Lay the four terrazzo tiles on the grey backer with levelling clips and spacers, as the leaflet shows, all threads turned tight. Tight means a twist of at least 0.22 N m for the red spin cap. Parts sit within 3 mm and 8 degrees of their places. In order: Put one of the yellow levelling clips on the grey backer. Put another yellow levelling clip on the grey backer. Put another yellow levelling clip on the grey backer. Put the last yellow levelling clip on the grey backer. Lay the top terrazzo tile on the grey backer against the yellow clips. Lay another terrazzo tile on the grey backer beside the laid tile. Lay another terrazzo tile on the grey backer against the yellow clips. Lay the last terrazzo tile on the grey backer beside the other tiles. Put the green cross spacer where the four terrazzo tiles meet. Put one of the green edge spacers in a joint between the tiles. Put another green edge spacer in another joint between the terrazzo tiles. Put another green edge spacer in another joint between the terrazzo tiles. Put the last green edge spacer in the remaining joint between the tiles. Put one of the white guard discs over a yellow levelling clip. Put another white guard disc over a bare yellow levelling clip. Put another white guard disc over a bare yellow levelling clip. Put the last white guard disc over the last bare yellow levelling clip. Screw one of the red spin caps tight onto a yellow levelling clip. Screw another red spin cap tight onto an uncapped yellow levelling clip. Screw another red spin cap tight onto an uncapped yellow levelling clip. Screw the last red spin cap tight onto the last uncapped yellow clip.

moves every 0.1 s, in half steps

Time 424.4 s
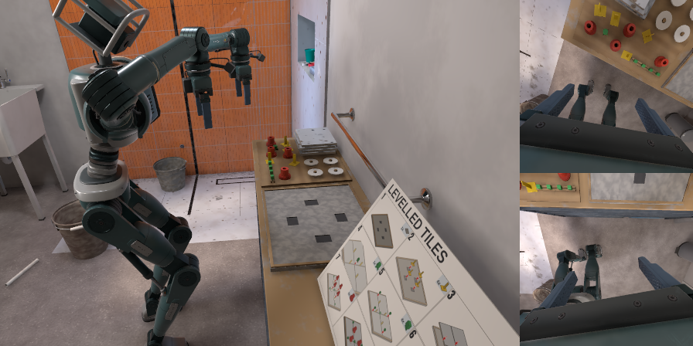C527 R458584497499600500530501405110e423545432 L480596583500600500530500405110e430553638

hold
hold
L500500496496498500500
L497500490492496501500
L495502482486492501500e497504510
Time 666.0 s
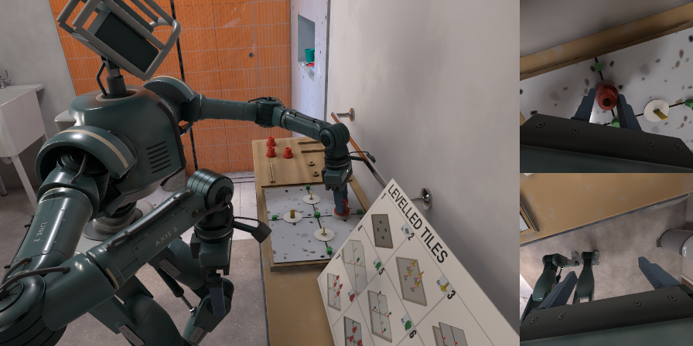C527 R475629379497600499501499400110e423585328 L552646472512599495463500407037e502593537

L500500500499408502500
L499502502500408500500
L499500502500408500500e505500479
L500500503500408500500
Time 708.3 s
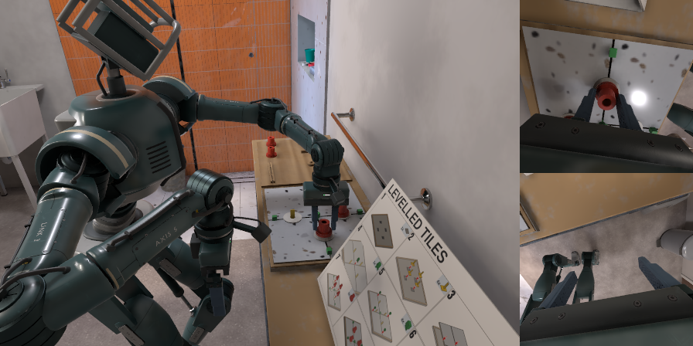C527 R474629379497600499501499400110e423585328 L535646449499600501400499505037e505588517

L500500500500386500500
L500502500499384502500
L500502500499384502500e500504500
L500500500502384501500
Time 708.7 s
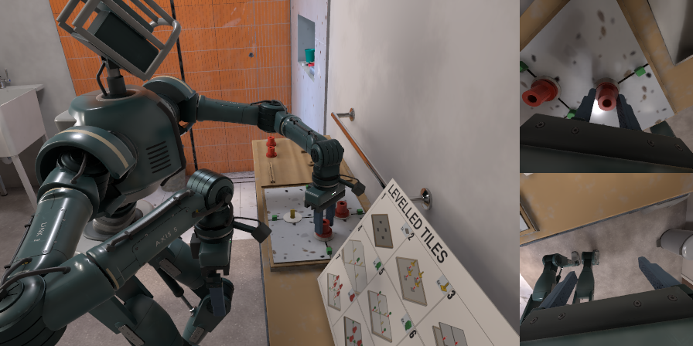C527 R475629379497600499501499400110e423585328 L535646449499600500436500423037e505589518

L500498500502386501500
L500500500500386500500
L500502500500384500500e499504502
L500500500500386500500
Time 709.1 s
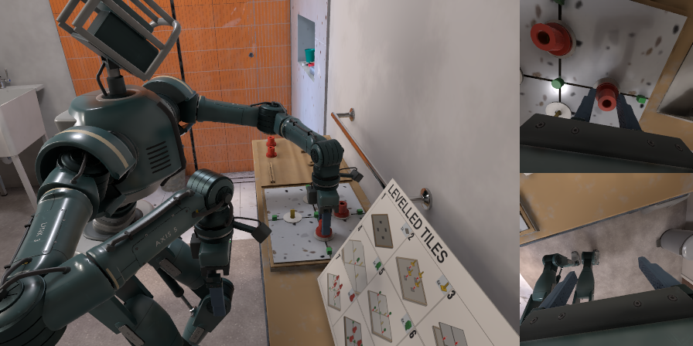C527 R475629379497600499501499400110e423585328 L535646449499600501514501401037e505591517

L500498500500386500500
L500500500500384500500
L500500500499384502500
L500502500499386502500e498510499
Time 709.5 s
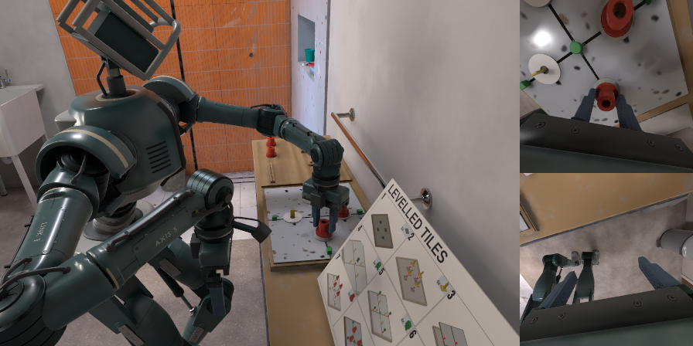C527 R475629379497600499501499400110e423585328 L535646449499600501576501435037e504593517

L500500500502386501500
L500500500502392501480
L500500500500428500500
L500500500500470500500
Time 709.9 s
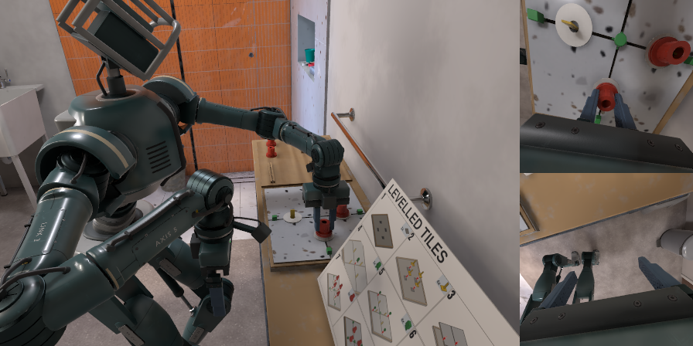C527 R474629379497600499501499400110e423585328 L535646449499600501599501510026e504595517

L500500500
hold
hold
L500500500500546500500e501490506
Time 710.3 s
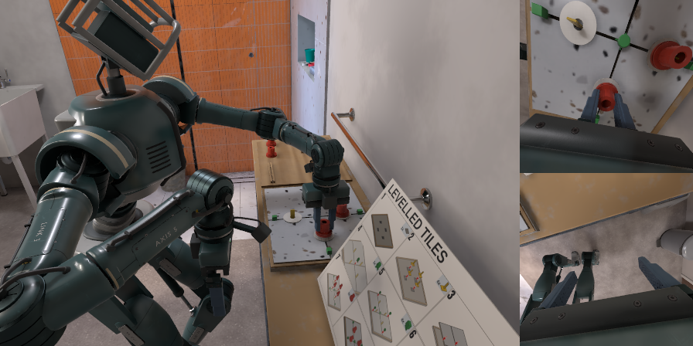C527 R474629379497600499501499400110e423585328 L535646449499600501599501510025e504595517

L500500500498592499500
L500500500498614499500
L500500500500614500500
L500500500501614498500e503482502
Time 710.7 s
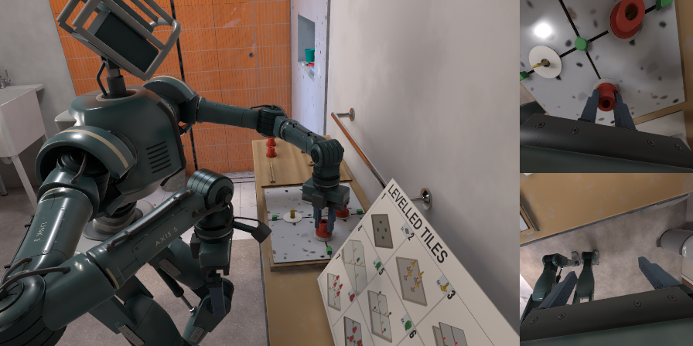C527 R474629379497600499501499400110e423585328 L535646449499600501576501435025e504593517

L499500502501614498500
L499500502500614500500
L499502502500616500500
L500500503500616500500
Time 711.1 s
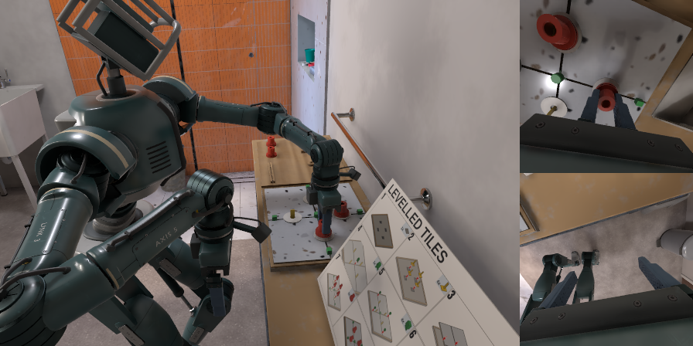C527 R475629379497600499501499400110e423585328 L535646449499600500504500400025e505591518

L500500503500616500500e503488500
L502500501503616500500
L500500500501616498500
L500500500501616498500
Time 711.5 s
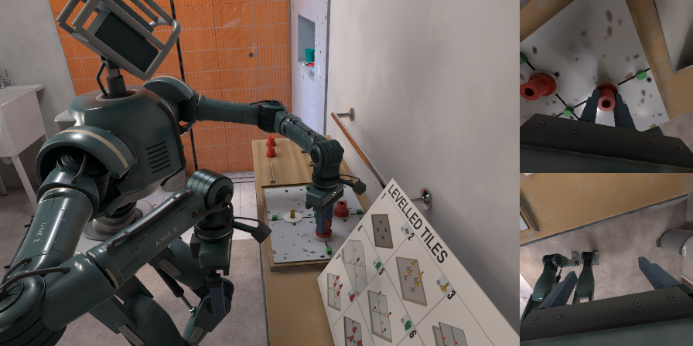C527 R474629379497600499501499400110e423585328 L535647449499600500429500430025e505589517

L500500503500616500500e502490501
L500500503501616498500
L500500503501614498500
L502500501501616498500
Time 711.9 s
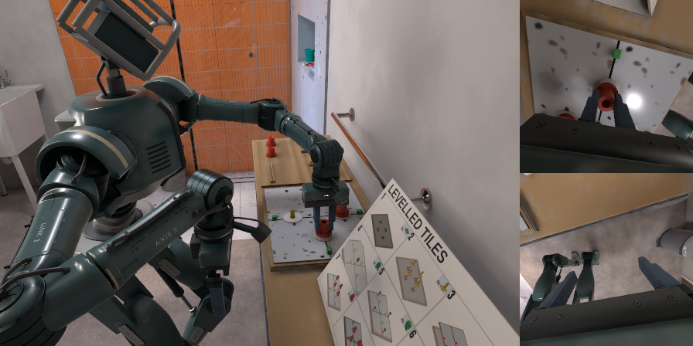C527 R474629379497600499501499400110e423585328 L535647449499600500400499505025e505588518

L502500501500616500500e501490498
L502500501501614498500
L502500501500614497500
L502500501500616500500
